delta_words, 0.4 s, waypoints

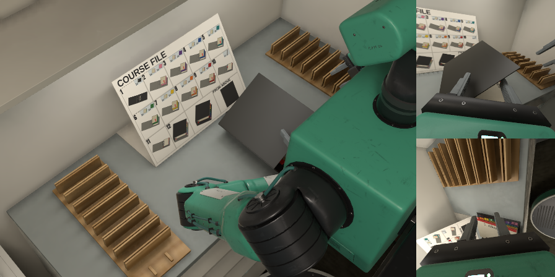R 405 1084 1062, -46 83 31, 59 55 -60, 40. L 254 1108 873, -34 21 92, 94 8 33, 70. Base. Camera 2086, 0 79 61, 100 0 0

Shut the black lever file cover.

R right 0 L right 28 down 37 away 27 tipnear 1 cw 4 tipleft 15 close 1 B500500500
